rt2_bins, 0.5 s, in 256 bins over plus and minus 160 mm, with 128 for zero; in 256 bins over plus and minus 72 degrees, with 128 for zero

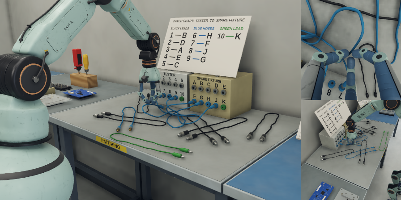R 552 99 55, 1 0 -100, -3 100 0, 8, tips 0 -14 144, 10 6 143, -9 5 143. Base. Camera -370 -846 415, 67 69 -26, 71 -70 -4

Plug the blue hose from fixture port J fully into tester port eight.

0 128 128 120 128 128 128 218 128 129 127 126 127 128 130 127 128 128 128 128
